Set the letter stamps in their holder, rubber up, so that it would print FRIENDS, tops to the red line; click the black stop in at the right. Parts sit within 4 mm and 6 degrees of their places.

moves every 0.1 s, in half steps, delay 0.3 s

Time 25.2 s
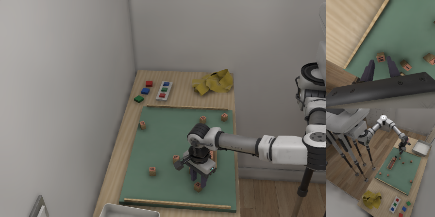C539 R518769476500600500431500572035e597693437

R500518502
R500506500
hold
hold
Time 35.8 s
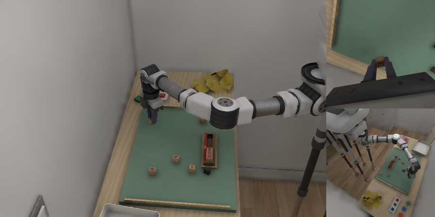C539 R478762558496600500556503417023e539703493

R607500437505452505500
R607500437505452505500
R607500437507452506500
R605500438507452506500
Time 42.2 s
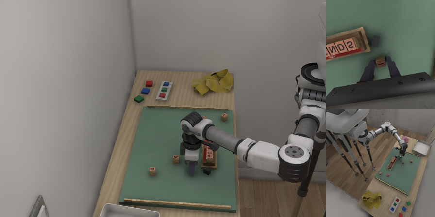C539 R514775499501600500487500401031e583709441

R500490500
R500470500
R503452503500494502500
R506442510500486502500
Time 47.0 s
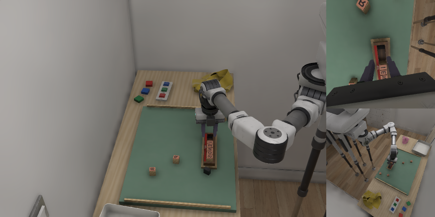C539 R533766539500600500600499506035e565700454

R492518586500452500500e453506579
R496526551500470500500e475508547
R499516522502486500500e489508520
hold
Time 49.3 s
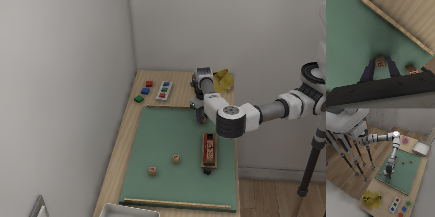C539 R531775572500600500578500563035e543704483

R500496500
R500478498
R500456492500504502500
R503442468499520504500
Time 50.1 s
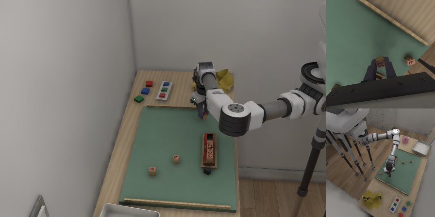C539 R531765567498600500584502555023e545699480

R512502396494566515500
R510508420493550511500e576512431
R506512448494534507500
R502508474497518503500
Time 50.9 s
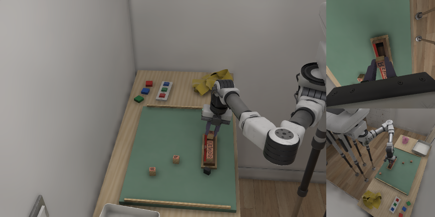C539 R535763534483598503598517487023e574698447

hold
hold
R500520500
R500538500
R502534500
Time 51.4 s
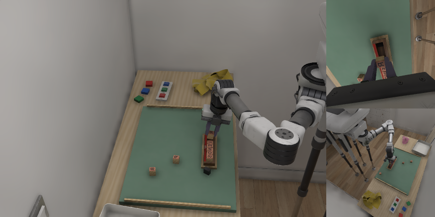C539 R535763534483598503598517487023e574698447

R502518499499500498500
R500510498498500489500
R497510497497500479500
R496512499497500477500
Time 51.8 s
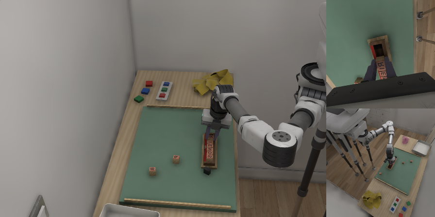C539 R535769534483599502598517487023e574700447

R498510500498500481500
R500506500498500489500
R500502500
hold
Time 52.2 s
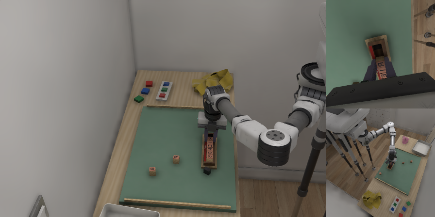C539 R534772534497600501599503487023e570701450

hold
R500502500500500500512
hold
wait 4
R500490500
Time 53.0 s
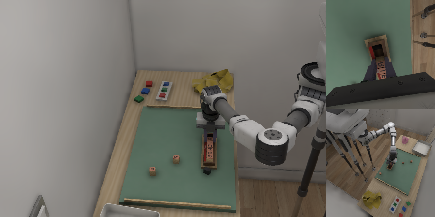C539 R534772534500600500599500487023e569702451

R500472500
R507466514500490500500
R520472539500474500500
R532482567500458500500
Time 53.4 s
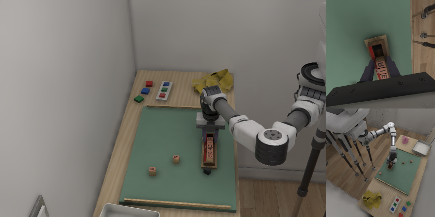C539 R534771534500600500599500487035e569701451

R542492586500446500500
R548498595500440500500
R549500600500436500500
R547502597500438500500
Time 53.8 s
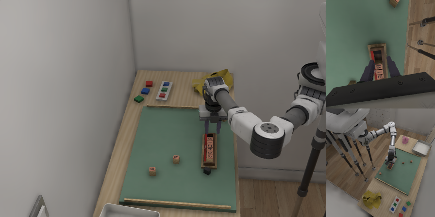C539 R538765542500600500600500505035e564697455

R547508591500442500500
R536514574500452500500
R524522547500468500500e472514551
R511520523500484500500
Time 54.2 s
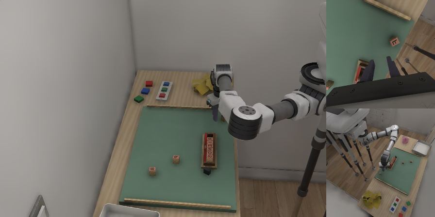C539 R549765563500600500587500549035e550694473

R504510509500494500500
R500502502
hold
hold
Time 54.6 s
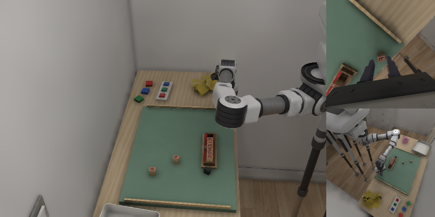C539 R555769575500600500572500569035e543695486

hold
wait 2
R502508500
R502518500502502500500
R502526500
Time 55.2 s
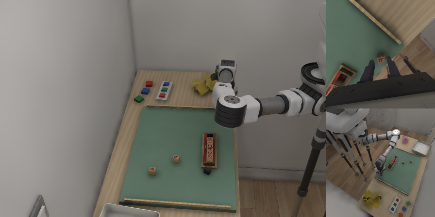C539 R555769575500600500571500570035e543695487

R500528500
R500518500
hold
hold
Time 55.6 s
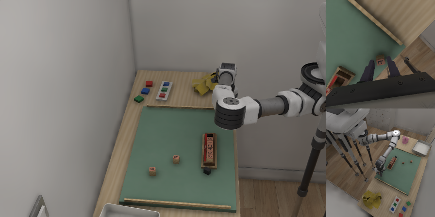C539 R555774575500600501572500569035e542697486

R500500500
R500500500500500500465
hold
hold
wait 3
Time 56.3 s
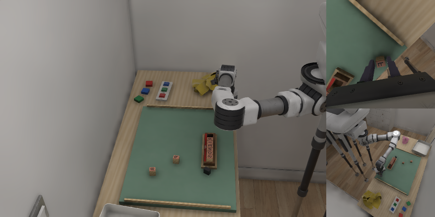C539 R555775575500600501572500569035e542698487

R500496500
R500478500
R497456493500504500500
R483440469499522504500
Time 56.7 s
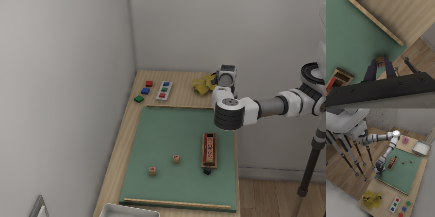C539 R555775575500600501572500569023e542698487

R465438438500544508500
R452460413499562512500
R445484399497572514500
R444498397494576515500
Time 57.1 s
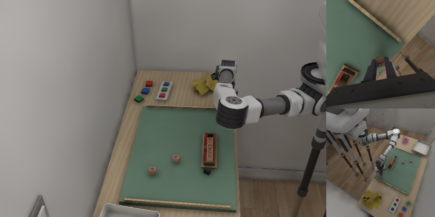C539 R553767572498600500577501564023e545694483

R447504401494572515500
R460508423493556511500
R473510449494536509500
R485508476497518505500
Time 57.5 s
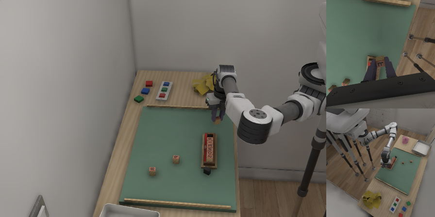C539 R542761552489599502598511518023e560692461

R496504493
hold
hold
hold
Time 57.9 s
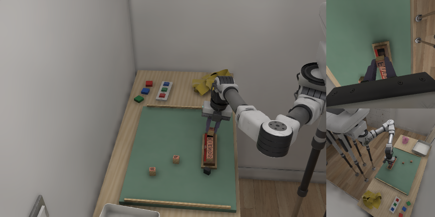C539 R536763539483598502598517488023e570694451

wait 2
R500520500
R502536500500502500500
R502532499
R502518499500500498500
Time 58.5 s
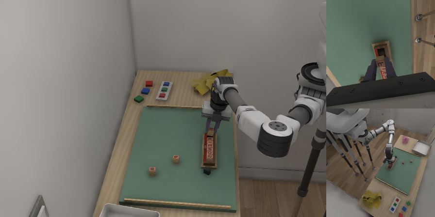C539 R535763539483598502598518488023e570694451

R500512498499500487500
R498510500497500479500
R498512500497500477500
R498510500498500481500
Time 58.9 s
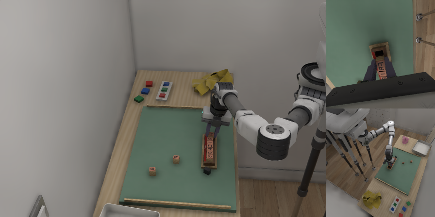C539 R536769539484599502598516487023e569697451

R498506500498500489500
hold
hold
R500502500500500500512
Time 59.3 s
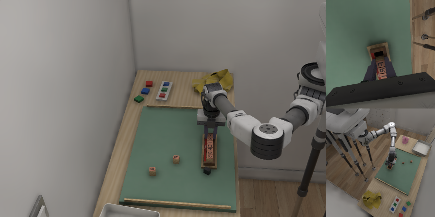C539 R535772539500600500599500487023e566699454

hold
hold
hold
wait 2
R500496500
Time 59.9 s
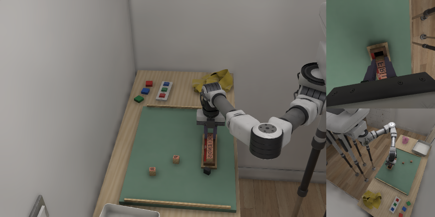C539 R535772539501600500599499487025e565699454

R499480498
R498466489500504500500
R494468455500516500500e538494470
R488480419500530500500
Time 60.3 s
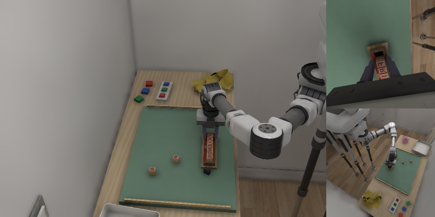C539 R535771539501600500599499487035e565699454

R484490394502538500500
R480496382502542500500
R481504380500544500500
R483510387500542500500
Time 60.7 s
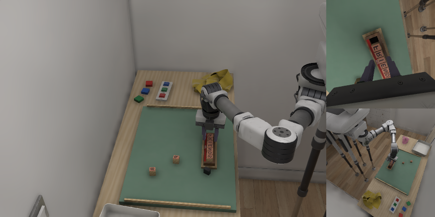C539 R533765526500600500596500472035e573697448

R488520417500530500500
R493526451498518500500
R496518481498510500500
R499506496
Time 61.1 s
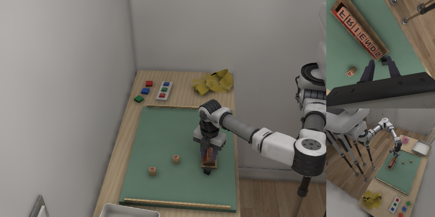C539 R529766501500600501583500444035e592700438

hold
hold
hold
R500500500
hold
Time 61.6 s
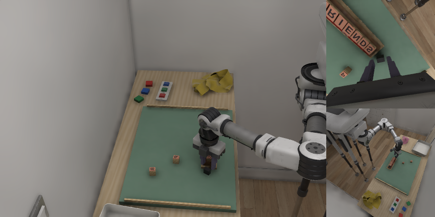C539 R529769497501600500579500439035e595702436

hold
R498512500
R498524500500502502500
R498528500
R500524500
R500514500
hold
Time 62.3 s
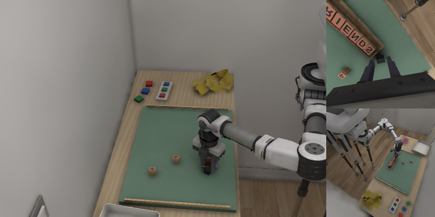C539 R528772497500600500579500439035e595703436

hold
hold
R500500500500500500465
hold
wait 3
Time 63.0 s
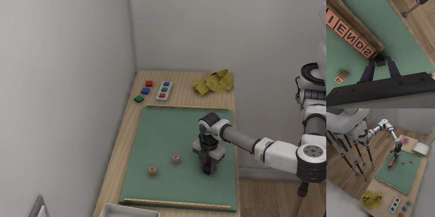C539 R528775497500600500579500438035e594705436

hold
R500488500
R500468500
R500452508500498500500
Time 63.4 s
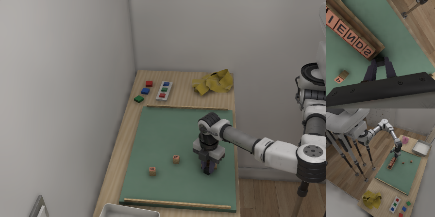C539 R528775497500600500579500438023e594705436

R503442521501492502500
R509448551501482504500
R515468588502472509500
R517488613504464511500e440492527
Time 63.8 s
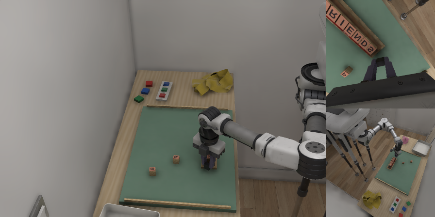C539 R528768498499600500580500440023e595701436

R519496620504462511500
R520500618506462512500
R518502615507462512500
R516506598506468510500
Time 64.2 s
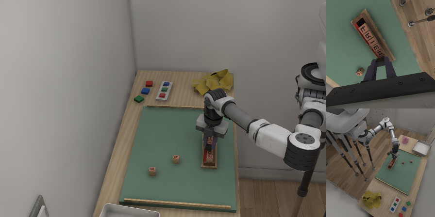C539 R532761518492600501591507459023e587697440

R511510568504476507500
R505508538503486505500
R503504515
hold
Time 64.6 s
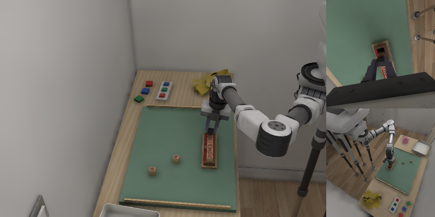C539 R536762541484599502597516483023e569694452

hold
hold
hold
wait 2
R500520498
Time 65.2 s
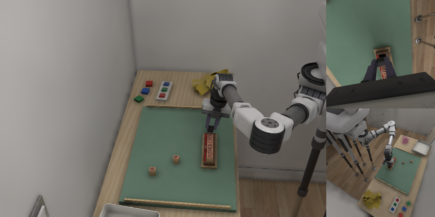C539 R536763544483598502598517487023e565694455

R501536496
R503532497
R502518499500500498500
R502512500501500488500
R499510504499500479500
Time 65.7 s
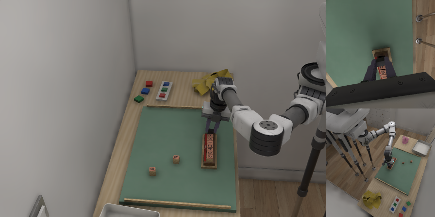C539 R536768544483599502598517487023e565696455

R499512504497500477500
R498510500496500481500
R500506500498500489500
hold
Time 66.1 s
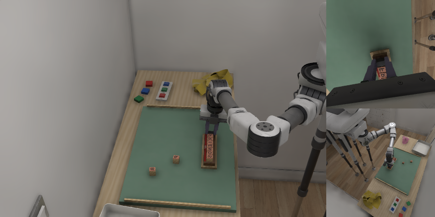C539 R536771544493600502599507487023e563698456

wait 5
R500510500
R500516500
R500522500
R500528500
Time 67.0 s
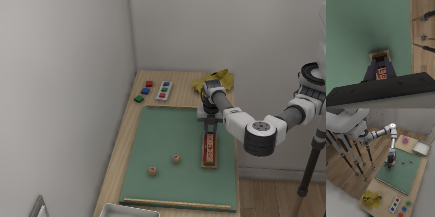C539 R536772544500600501599500487023e561699458

hold
hold
R500516500
R502504500
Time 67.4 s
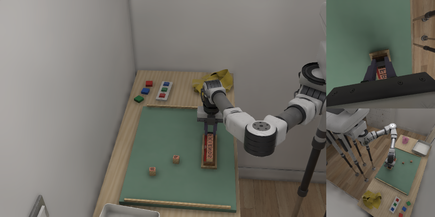C539 R536772544499600500599501487023e561700458

R500498500
R500494500
hold
R500496498
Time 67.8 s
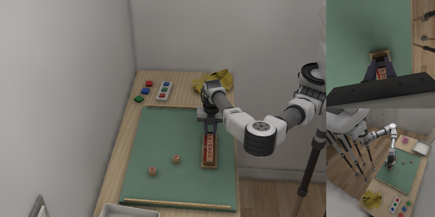C539 R536772544500600501599501487023e561700458

hold
hold
hold
hold
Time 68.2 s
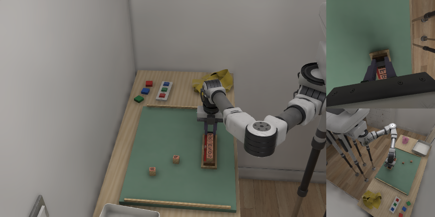C539 R536771544500600501599500487023e562699458

hold
R502500500
R502504500
hold
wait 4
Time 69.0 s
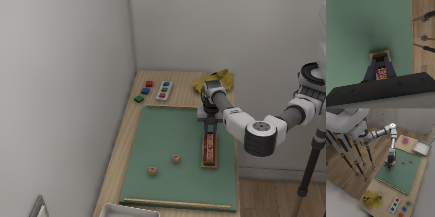C539 R536772544499600501599501487023e561699458

hold
hold
R500500500499500498517
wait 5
R500488500
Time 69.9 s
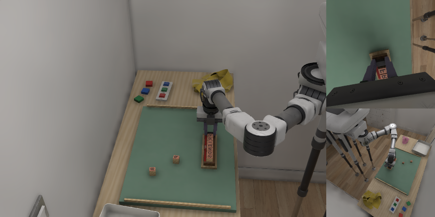C539 R536772544500600500599500487032e561699458

R500464498
R502430499
R509398498e518456492
R513396497e518458494
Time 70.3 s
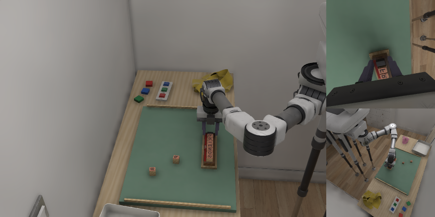C539 R536771544501600500599499487040e561699458

R515420497
R511452498500500500500
R506482499
hold
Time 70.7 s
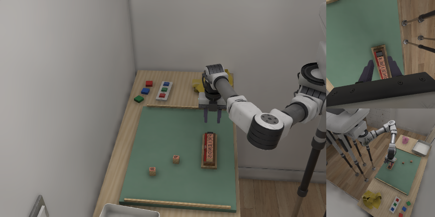C539 R538752544500600500599500487040e564690457

hold
hold
hold
hold
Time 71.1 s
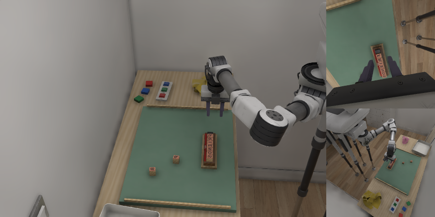C539 R539746544500600500599500487040e566687457

hold
hold
hold
hold
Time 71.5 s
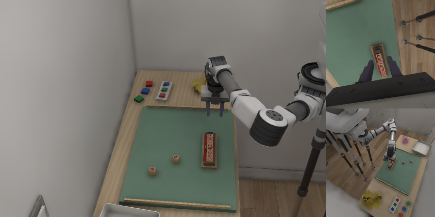C539 R539746544500600500599500487040e566687457

hold
hold
hold
hold
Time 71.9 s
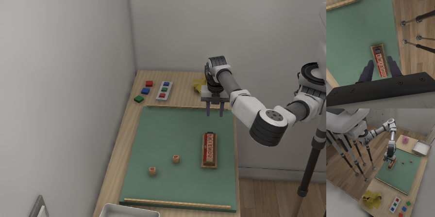C539 R539746544500600500599500487040e566687457

done
